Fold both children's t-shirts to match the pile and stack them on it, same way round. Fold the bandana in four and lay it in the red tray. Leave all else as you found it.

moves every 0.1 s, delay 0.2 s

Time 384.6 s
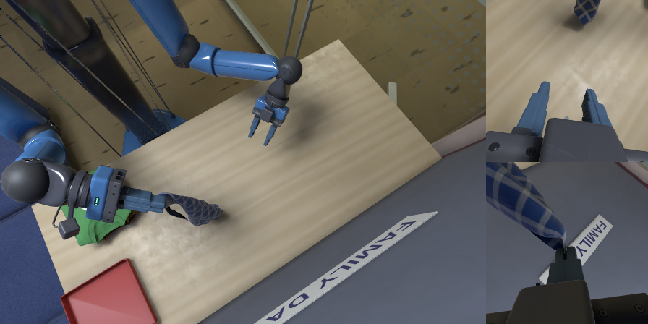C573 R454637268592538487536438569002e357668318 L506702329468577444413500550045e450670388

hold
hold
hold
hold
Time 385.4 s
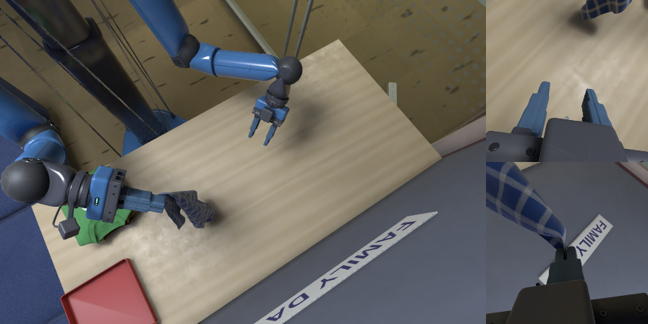C573 R454637268592538487536438569002e357668318 L506702329468577444413500550045e450670388

hold
hold
hold
hold
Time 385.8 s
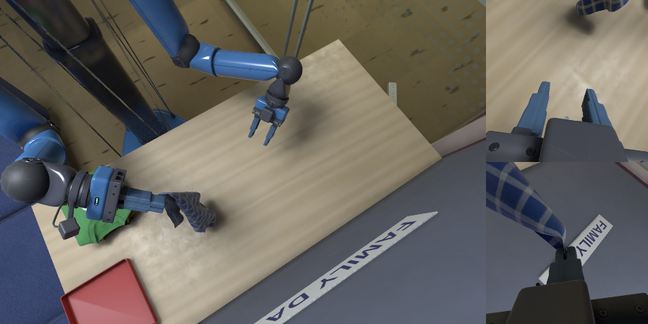C573 R454637268592538487536438569002e357668318 L506702329468577444413500550045e450670388

hold
hold
hold
hold
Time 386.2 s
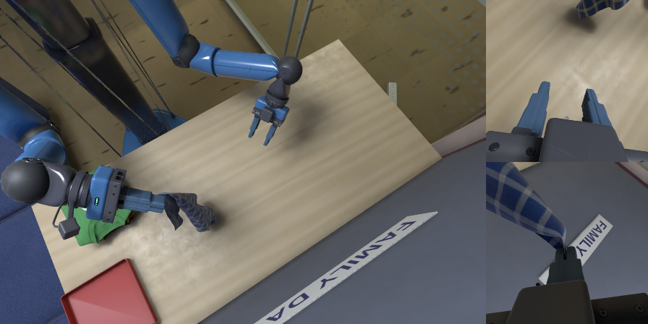C573 R454637268592538487536438569002e357668318 L506702329468577444413500550045e450670388

hold
hold
hold
hold
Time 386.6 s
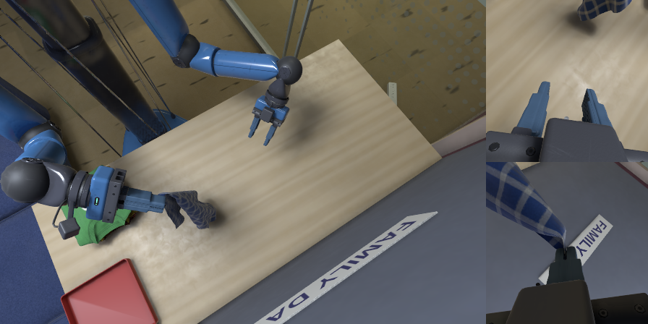C573 R454637268592538487536438569002e357668318 L506702329468577444413500550045e450670388

hold
hold
hold
hold
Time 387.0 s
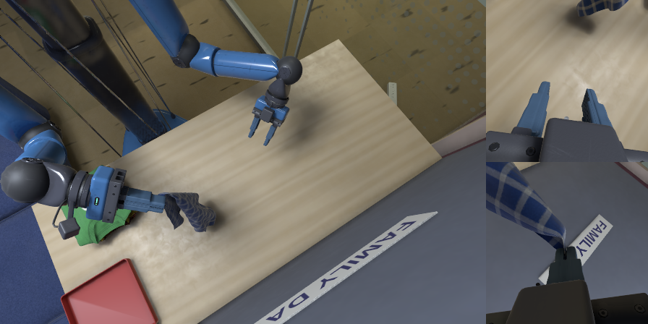C573 R454637268592538487536438569002e357668318 L506702329468577444413500550045e450670388

hold
hold
hold
hold
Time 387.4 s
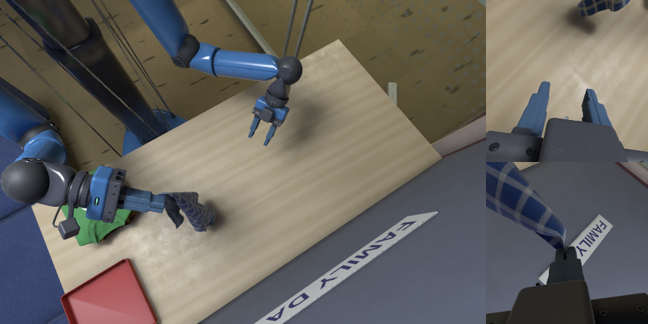C573 R454637268592538487536438569002e357668318 L506702329468577444413500550045e450670388

hold
hold
hold
hold
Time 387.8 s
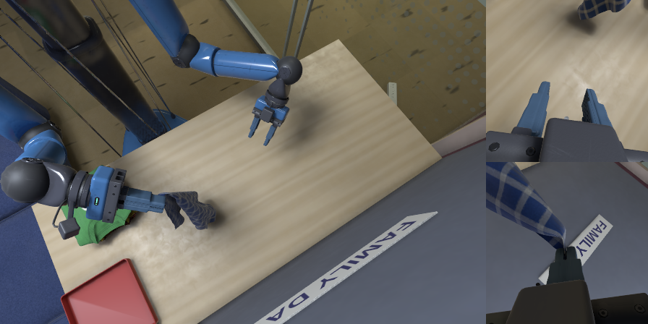C573 R454637268592538487536438569002e357668318 L506702329468577444413500550045e450670388

hold
hold
hold
hold
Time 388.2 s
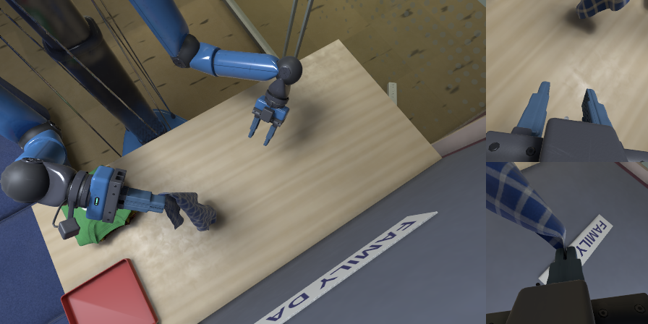C573 R454637268592538487536438569002e357668318 L506702329468577444413500550045e450670388

hold
hold
hold
hold
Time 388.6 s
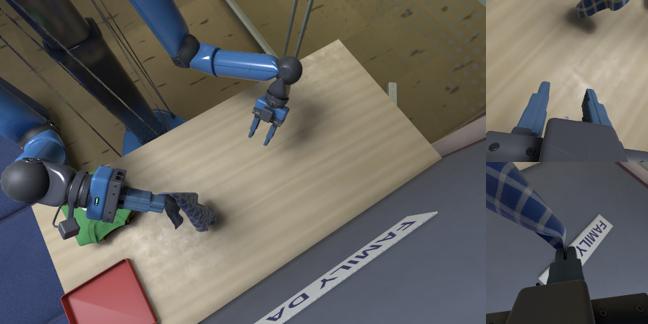C573 R454637268592538487536438569002e357668318 L506702329468577444413500550045e450670388

hold
hold
hold
hold
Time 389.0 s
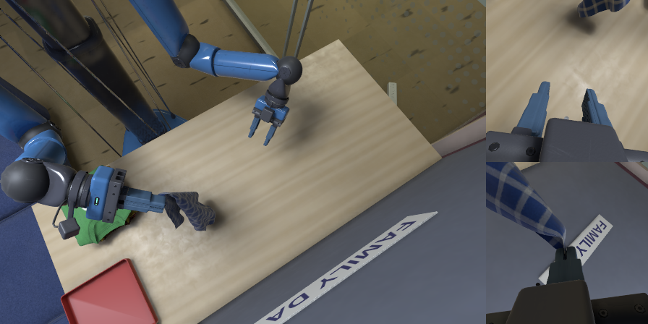C573 R454637268592538487536438569002e357668318 L506702329468577444413500550045e450670388

R499500500500502500500 L497500498500499501500
R499500499499504500500 L493500496499498501500
R499501498499505499500 L491500495
R499501498500505499500 L491500494498498500500
R499500498500506500500 L491500494498497500500
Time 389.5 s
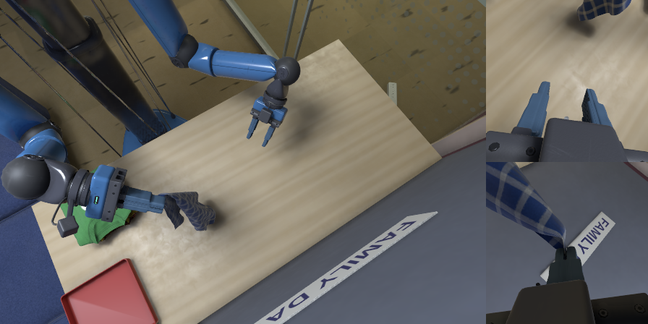C573 R454637268591538483539438568002e357669318 L504702328468576443412500548045e449670388

R499500497500507500500 L490500494498497501500
R499501497500507500500 L489500493498497501500
R500501497500507500500 L489500492498497501500
R499501496500508500500 L488501492498497501500
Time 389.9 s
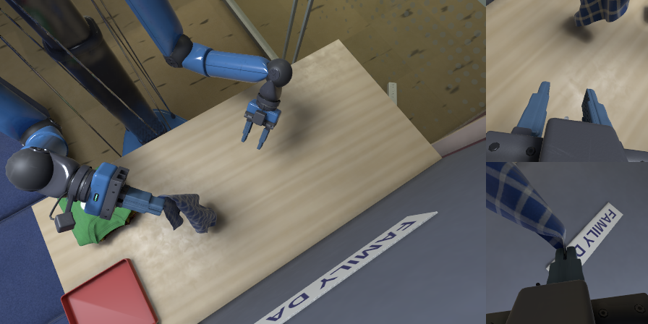C573 R453637266589537474545438564002e356669320 L500702325470574440411501545045e445671389

R499501496500509500500 L488500491498497500500
R499501496500509500500 L487500491498496500500
R499500496500509500500 L487500491498496501497
R499500496499509500500 L486500491497496501500
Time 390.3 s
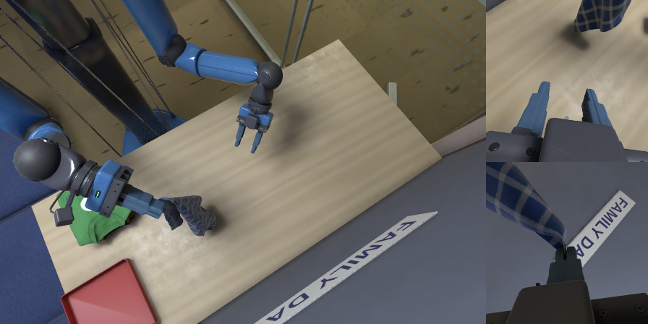C573 R453637265585537463552438558002e356669322 L494701321473572436409501540045e439672391

R499501496499509500500 L486500490497496501500
R498501496500510500500 L486500490497496501500
R498501496500510500500 L486500490497496501500
R499500496500511500500 L485501489497496501500
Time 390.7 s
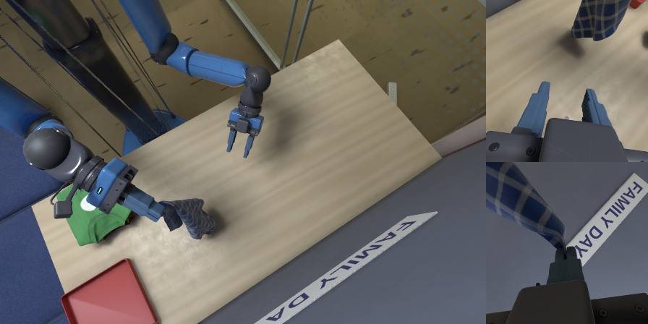C573 R453637263580537453559438552002e357670324 L489701317475570433406501535045e433673393

R499501495500511500500 L485500489497496501500
R499501495500511500500 L485500489497496501500
R499501495500511500500 L485500489497495501500
R499500495500511500500 L485500489497495501500
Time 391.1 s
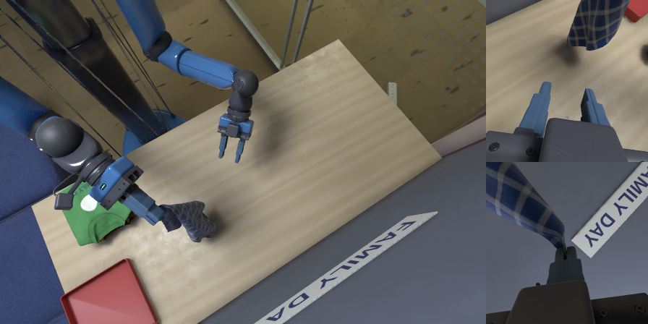C573 R452637261570537439567438540002e359669325 L482701312479566428404501528042e428673396

R498500495500512500500 L484501489497496501500
R498500495500512500500 L485500488497496501500
R499501495500511500500 L485501488497495501500
R499501495500511500500 L485501488497495501500
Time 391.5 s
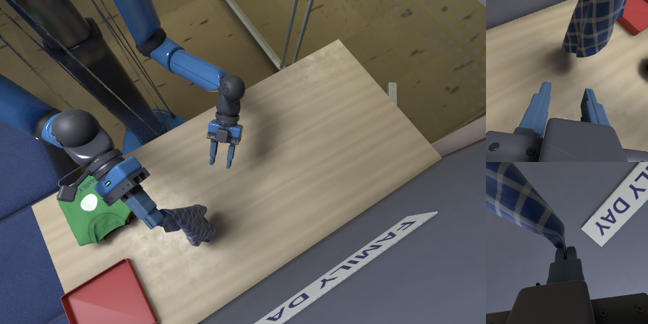C573 R451637258559537428573438528002e362669326 L475701307484563424402501522042e422673400

R499501495500512500500 L485500488497495501500
R499501495500512500500 L485500489497495501500
R499500495500512500500 L485501489497495501497
R498501495500512500500 L485501488497495500500
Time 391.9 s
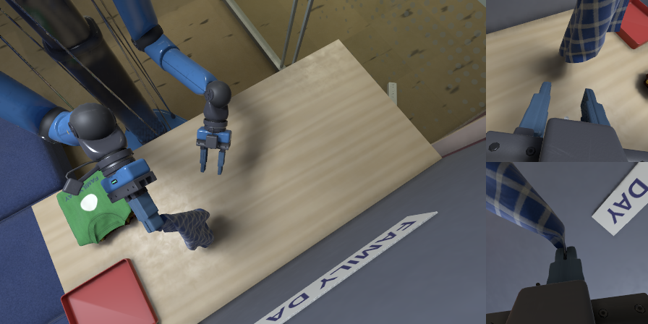C573 R451637256545537419577438515002e367667326 L468701301489559420401500514042e419673404

R498501495500511500500 L485501488497495500497
R499501495500511500500 L486500488498495500500
R499500495501512500500 L486501489498495500500
R499501495501512500500 L486501489498495500500
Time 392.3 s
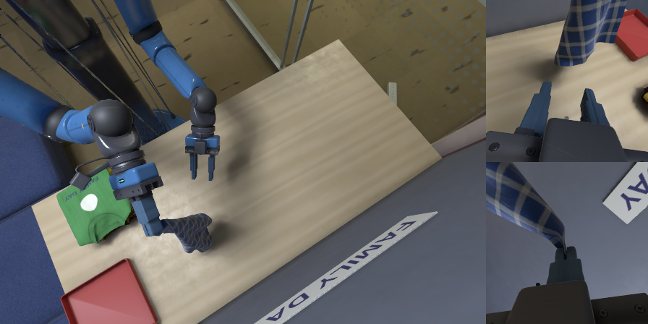C573 R450637254530537412578438501002e372665326 L462701296495556417400500506039e418672409

R499501495500511500500 L487501489498495500500
R499501495500510500500 L487501488498495500500
R498500495500511500500 L488502488498495500500
R498500495500511500500 L488502489498495500500
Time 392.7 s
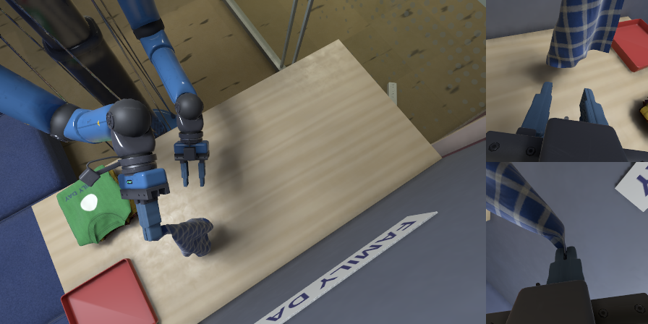C573 R450637251514537408577438487002e378662325 L456701291502553415400500498039e419672412

R499501495500510500500 L488502489497495500500
R499501496500510500500 L488501489497496499500
R499501496500510500500 L489501489498496499500
R499501496500509500500 L489501490498496500500
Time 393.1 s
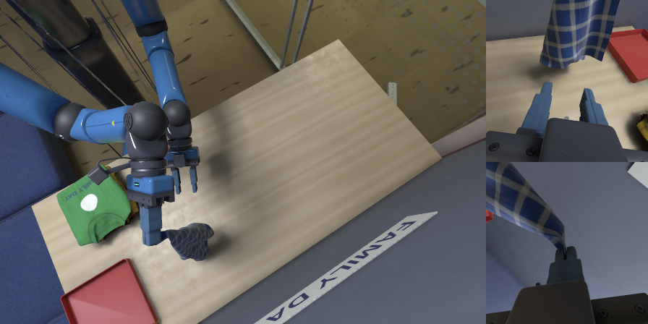C573 R449637249499537407574438475002e384658324 L450702286509550414400500490039e422672413

R499500496500509500500 L490501490498496500500
R499500496501509500500 L491502491499496500500
R499501496501509500500 L491502491499496500497
R499501496500508500500 L491502491499496500497
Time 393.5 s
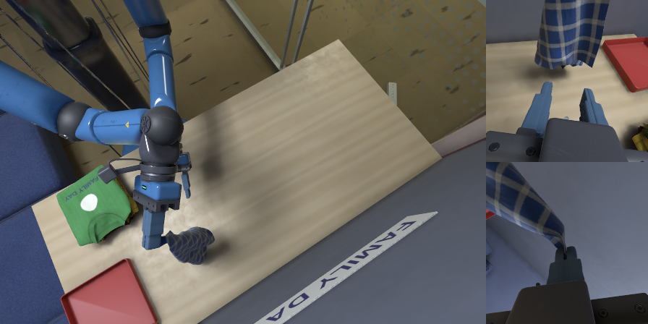C573 R449637247486537408570438464002e389654322 L446702281514548413401501484039e424672411

R499501497500507500500 L491502492498497500500
R498500497500507500500 L492502493498497500500
R499500497500507500500 L493501493499497500500
R499500497500506500500 L493502493499497500500
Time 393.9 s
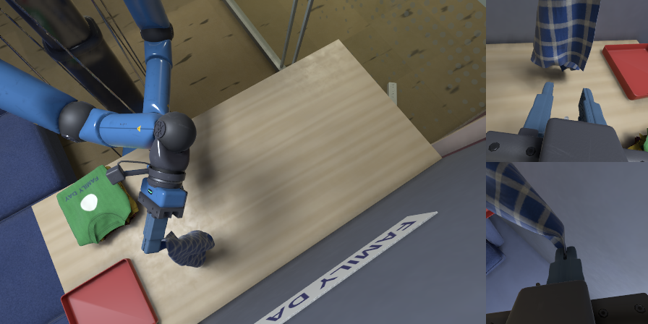C573 R449637246476537410566438457002e394650320 L442702278519546413402500479036e426673409

R499501498500506500500 L494502493499497500500
R499501498500506500500 L494501494499498500500
R500501498500504500500 L495501495499498500500
R500501499500502500500
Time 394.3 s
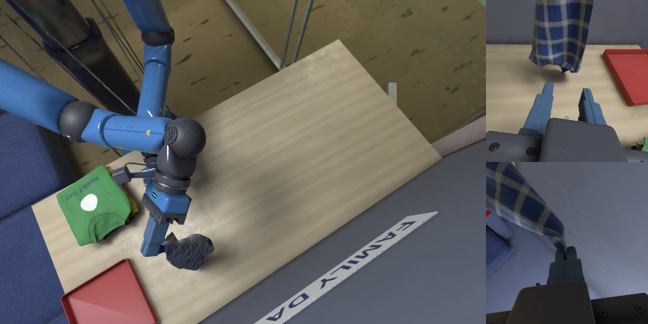C573 R448637244466537414560438450002e397647319 L439703274523544413403500474036e427673405

hold
hold
hold
hold
hold
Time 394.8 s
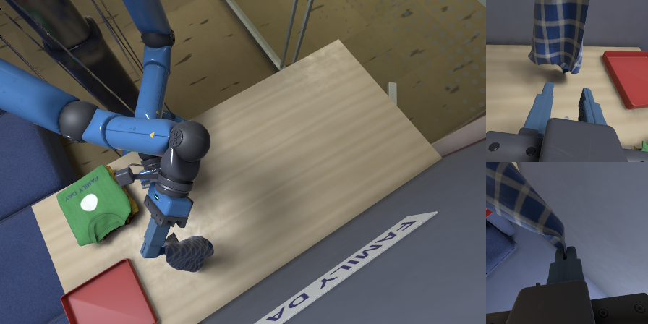C573 R448637244464537414559438448002e399645318 L438703273524544413404500473036e427673404

hold
hold
hold
hold
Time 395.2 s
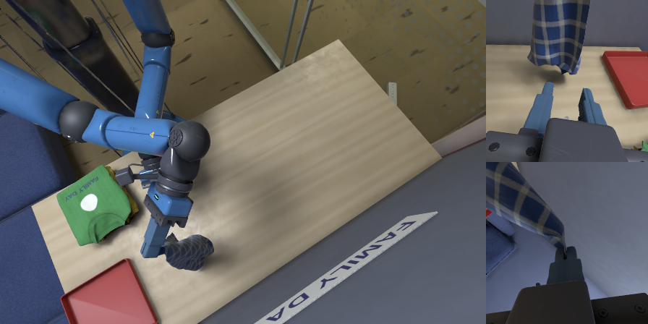C573 R448637244464537414559438448002e399645318 L438703273524544413404500473036e427673404

hold
hold
hold
hold
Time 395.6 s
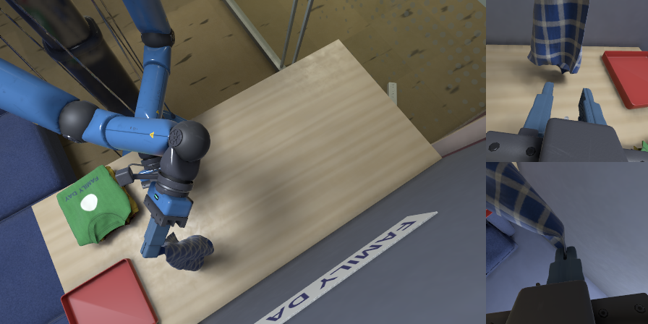C573 R448637244464537414559438448002e399645318 L438703273524544413404500473036e427673404

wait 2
L500502496500499500500
L500503492500498500500
L501504488500498500500
L501505486499497500497
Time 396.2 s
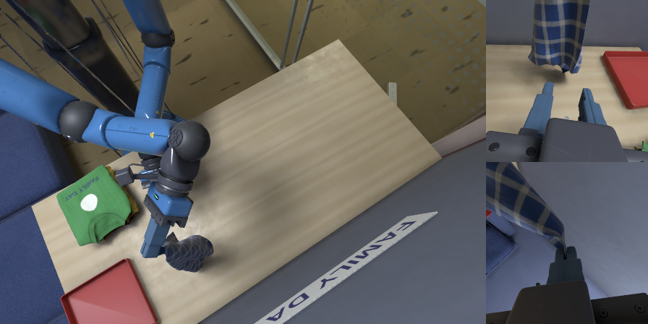C573 R448637244464537414559438448002e399645318 L438703273525544414404500472036e427673403

L502506485499496500500
L503506485500497500500
L504507485500497499500
L505508484499496499500
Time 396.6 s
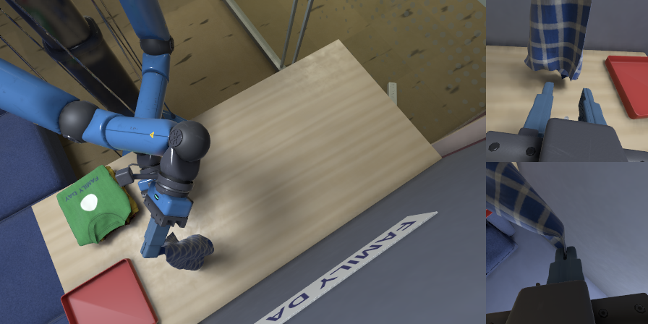C573 R448637244464537414559438448002e399645318 L439705267529543414405499468036e427673397

L505507484499497500500
L505507485500497500496
L506507486500497500500
L505506488499498500500
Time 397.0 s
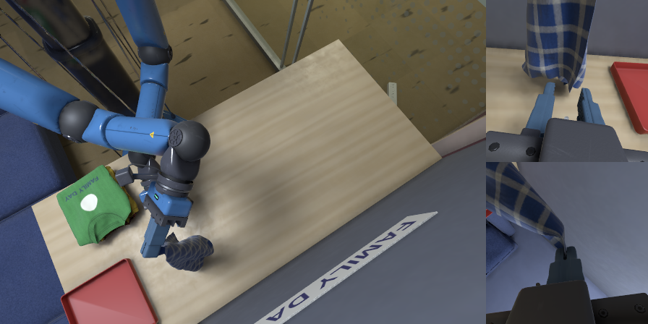C573 R448637244464537414559438448002e399645318 L441708260533542415407500463033e426673388

L505505490
L504505492500499500500
L502503496500499500500
hold
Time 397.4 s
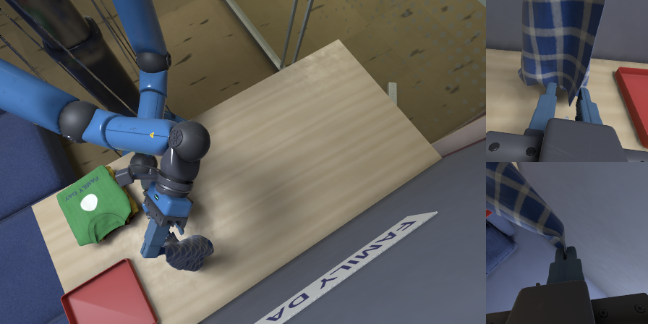C573 R448637244464537414559438448002e399645318 L443710254536541416408500460029e426672382

hold
L499500500500500500489
hold
hold
L500501500
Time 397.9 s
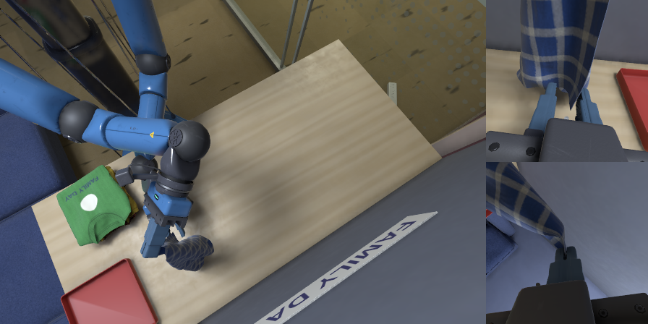C573 R448637244464537414559438448002e399645318 L444711253537541417409500459029e426672380

hold
hold
L500500500500500500482
hold
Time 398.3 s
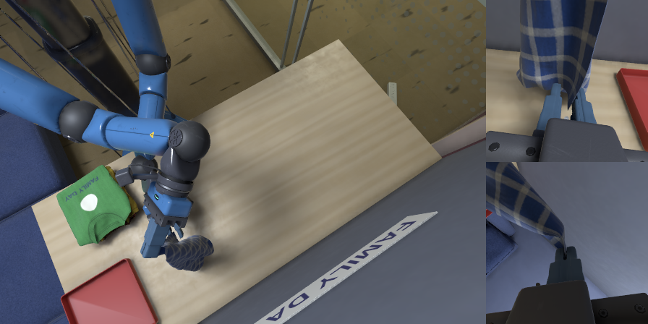C573 R448637244464537414559438448002e399645318 L444711253537541417409500459018e426672380

hold
hold
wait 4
R499501502501500499500 L503501505500501499500
R498502503501499498500 L506501509501503498500
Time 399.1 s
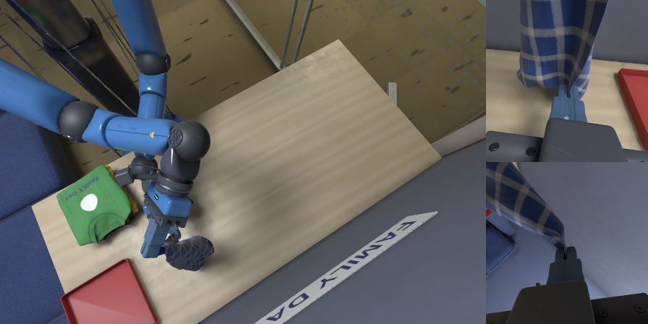C573 R448637244464537414559438448002e399645318 L444711253537541417409500459002e426672380

R497503504501499497500 L508501512501504497500
R497503505501499497500 L509500513501504496500
R497503505502499496500 L509500513501504496500
R497504505502498496500 L509500513502505497500
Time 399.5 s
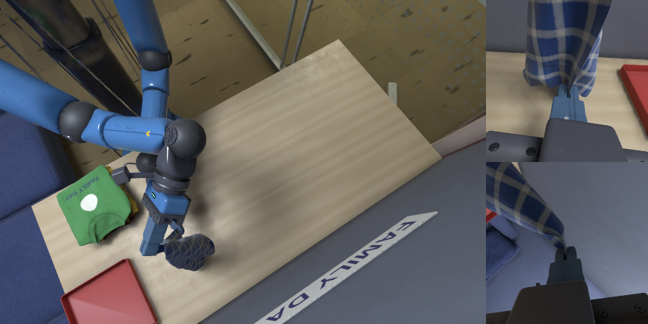C573 R447638245466540415558437448002e398646318 L447711257535541416407503464002e427673384

R497504505502498496500 L510500515502506497500
R496504505502498496500 L510499515502506496500
R496504505502498496500 L511500516502505495500
R496504506502498496500 L512500517502506495500
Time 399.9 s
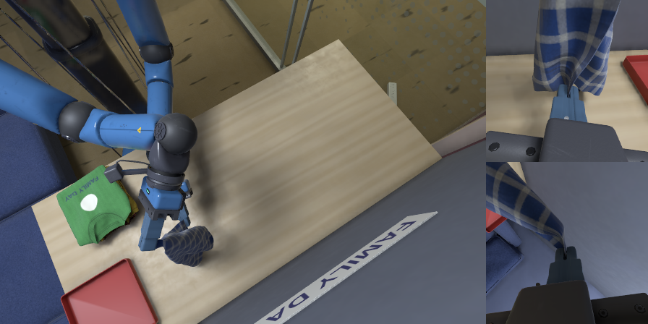C573 R446639247471544415555435448002e395649319 L451711263530542414405509471002e427673391

R496504507502498496500 L512499517502507495500
R496504506502498495500 L512499517503506495500
R496505506502498495500 L512498517503506495500
R495505506502498495500 L512498517502507495500
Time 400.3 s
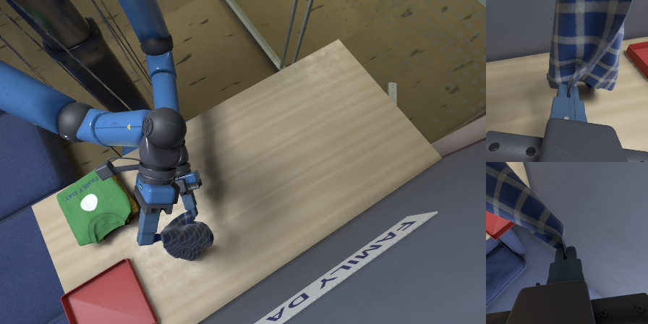C573 R444641250477548415553433448002e392652321 L456710270525542413403517481002e427673398

R495505507502498494500 L512498517502508494500
R495505507503498494500 L512498517503508494500
R495505507503498495500 L511498518503508494500
R495506507503498495500 L511497517503508494500
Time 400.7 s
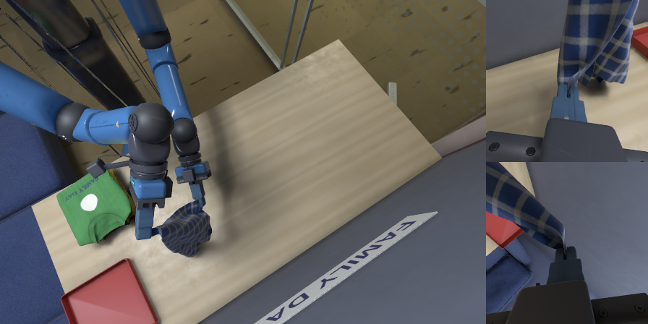C573 R442643253484553416549431447002e388655322 L462709278519544412404525492002e424673404

R495506508503497494500 L512496516503507494500
R495505508503497494500 L512496517503507494500
R495505508503498494500 L511495517504506493500
R495506508503498494500 L512493516504505493500
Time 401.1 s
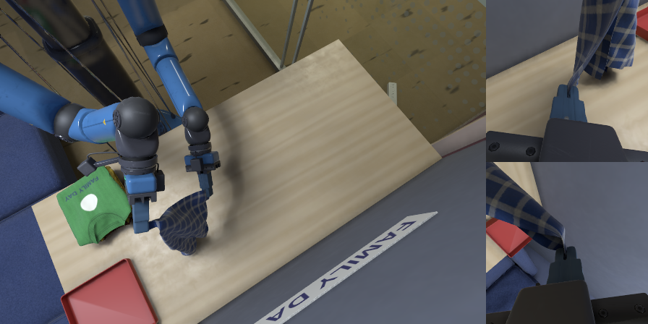C573 R440645256493557418545429446002e384658323 L467707285513547412406533504002e422673407

R495506508503497494500 L513493516504505493500
R494506508503497494500 L513492517504506493500
R495506508503497493500 L513490516504506493500
R495506508503497493500 L513488516504505493500
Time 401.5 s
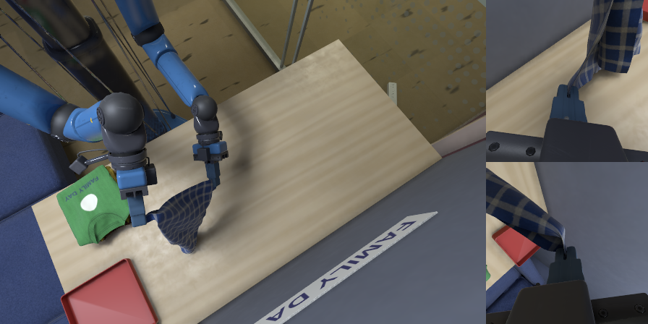C573 R438647260501561421541428444002e379661325 L473704293510550414411543514002e419672407

R495506508503497494500 L512487515503505493500
R495506508503498494500 L512487515503505493500
R495506509504499494500 L511486514504505493500
R495506509505501495500 L511485514504505493500
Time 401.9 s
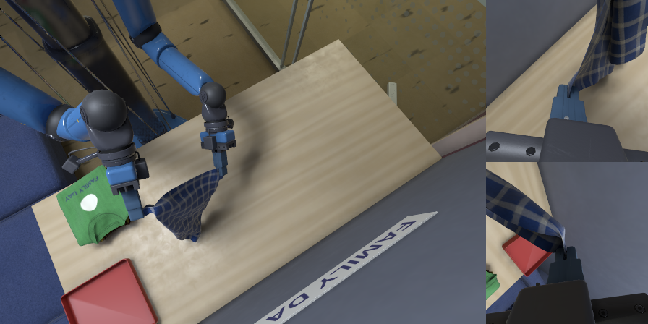C573 R436649263511564424536426443002e373664326 L478698300509554416417551524002e417672406

R494506509505502495500 L510486513504505493500
R494506509506502495500 L508486512504506493500
R495506509506501495500 L506486511504506493500
R495506509506501495500 L506486510504505493500
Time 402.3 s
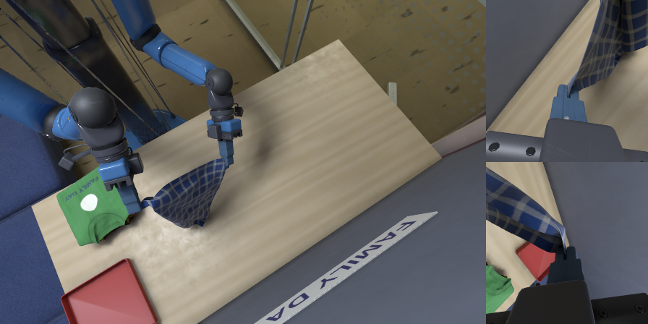C573 R433652267516568429529428437002e369666328 L483691306508558419425557534002e418673404

R494506509505502495500 L504487509504505494500
R495506509505502495500 L503488509504505495500
R495505508506501495500 L502488509504504495500
R495505508506501496500 L502488508504504495500
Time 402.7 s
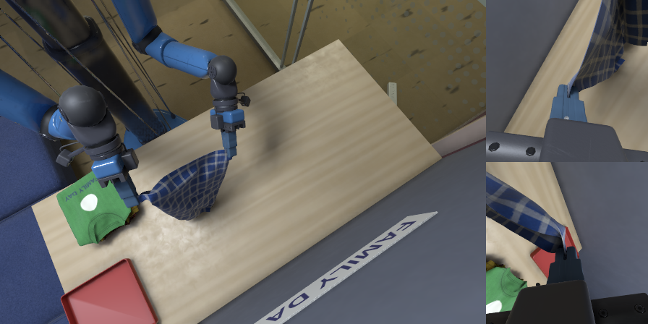C573 R431654271520573434522431431002e366668328 L485685310507562422434562543002e419673402

R495506508505501496500 L502488508504504496500
R496506508505502495500 L502488508504504496500
R495505508505502495500 L501489507504504496500
R495505508505501496500 L501489507504504496500
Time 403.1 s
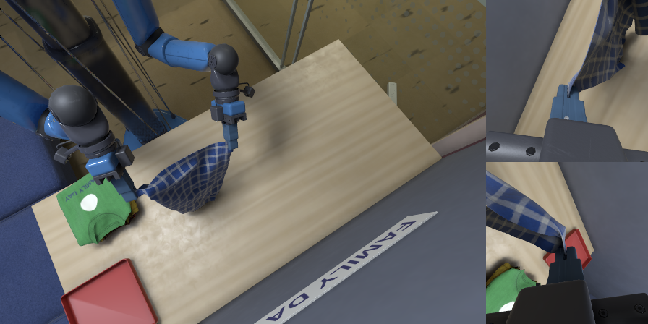C573 R429656275524576440516436425002e363669329 L486679314507566425442564551002e421673400

R496505508505501496500 L501489507504503496500
R496505508505501496500 L501489506504503497500
R496505508505501496500 L501489506503504497500
R496504507504501496500 L500490506503504497500
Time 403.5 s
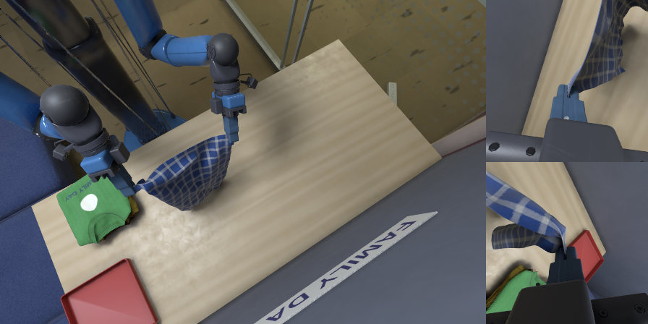C573 R427658279528579445511441420002e360670330 L486674317508570429448564557002e424673398

R496505506504501496500 L500490505503503497500
R496505506504501496500 L500490505503503497500
R497504506504501497500 L499491504503503497500
R497504507504501497500 L499491504503503497500
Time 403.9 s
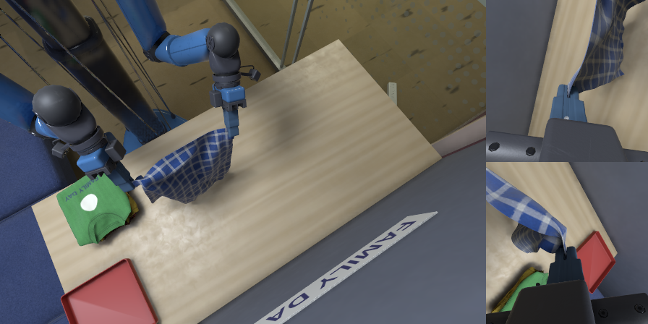C573 R426660282532580450506446416002e356671331 L487669320507573432454563563002e428673396

R497504506504501497500 L500492504503503497500
R497503505503501497500 L500493503503503497500
R497503505503501497500 L499493503502502498500
R498504505503501498500 L498493503502502498500
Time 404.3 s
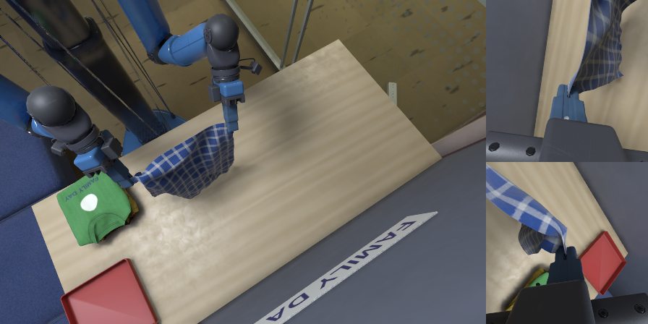C573 R424661284535582454502450413002e353671332 L487665322508576435460562567002e431673394

R498503504502501498500 L498494502502502498500
R498502504502500498500 L499495501502502498500
L500497501
hold
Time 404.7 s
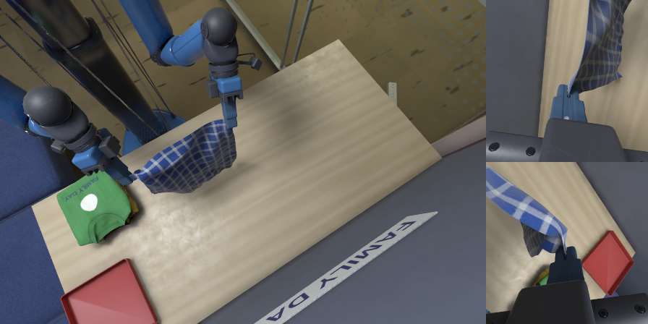C573 R423662286538582457499453411002e350672333 L486662323508577437464561570002e434673392

hold
hold
hold
hold
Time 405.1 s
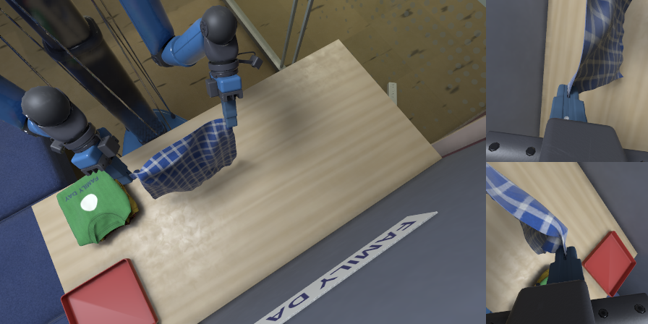C573 R423662287538582457500454411002e350672333 L486661323508578438465561571002e435673391

hold
hold
hold
hold
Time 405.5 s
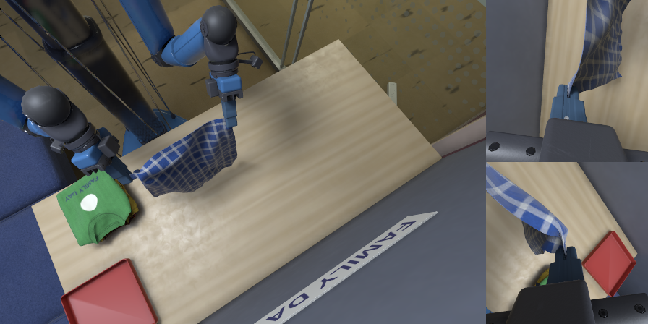C573 R423662287538582457500454411002e350672333 L486661323508578437465561571002e435673391

hold
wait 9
R499501501500501499500
R498504505501503499500 L500501499500501500500
R497506510501505499500 L501501498501502499500
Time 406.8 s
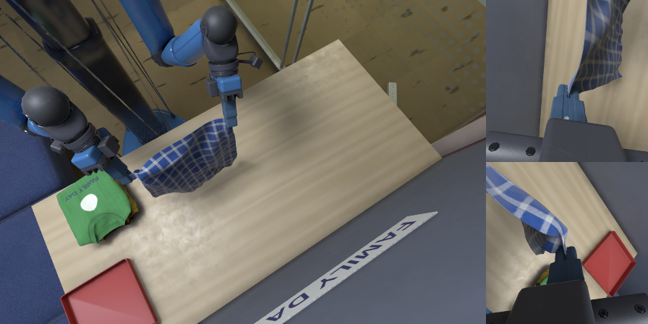C573 R423662287538582457500454411002e350672333 L486661323508578437465561571002e435673391

R496507513502506499500 L501502498501502499500
R496508513502506498500 L502502498501502499500
R496509514502507498500 L502502497501503499500
R496509514502508498500 L502502496501503498500
